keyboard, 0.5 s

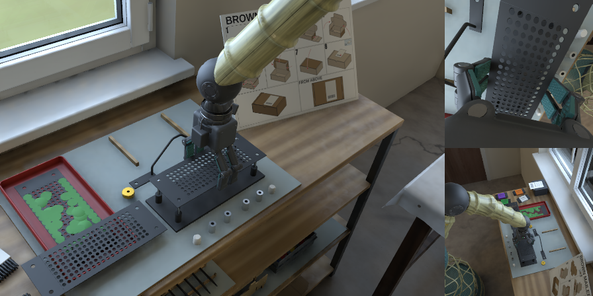R 40 724 747, 0 100 -1, 67 0 -74, 99. Base. Camera 798, 6 66 75, 100 -9 0

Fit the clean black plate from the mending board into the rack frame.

> a1 f13 x10
